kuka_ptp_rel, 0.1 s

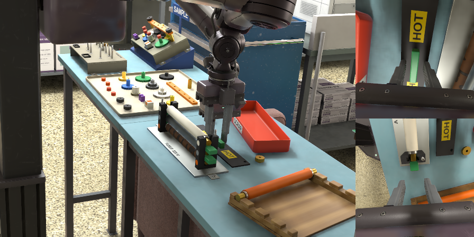R joints 86 48 -109 122 -72 -14 72, 355 -174 138, 0 0 -100, 100 -1 0, 38. L joints 77 2 -119 70 -59 -3 70, 456 -6 20, -1 1 -100, -100 0 1, 34. Torso joints 931. Base. Camera -332 -1357 706, 41 83 -37, 91 -41 6

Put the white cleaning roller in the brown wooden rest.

L: PTP_REL {A1 1.46, A2 0.89, A3 1.19, A4 2.22, A5 -1.53, A6 0.05, A7 0.90}
